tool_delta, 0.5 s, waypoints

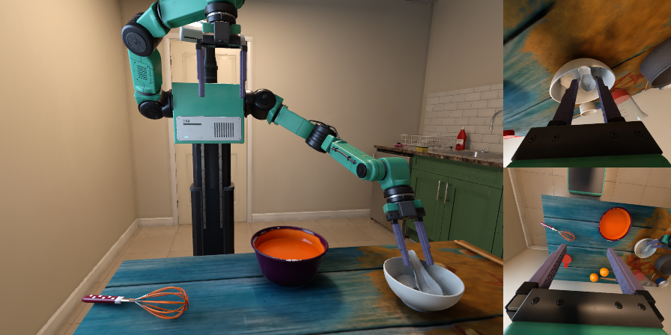R -67 -70 601, 0 100 0, 99 0 13, 80. L 392 317 554, 7 85 -52, 96 -21 -21, 35. Camera 398, 0 17 99, 100 0 0

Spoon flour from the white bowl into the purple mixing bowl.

R500500500500500500500 L512498518500500500500
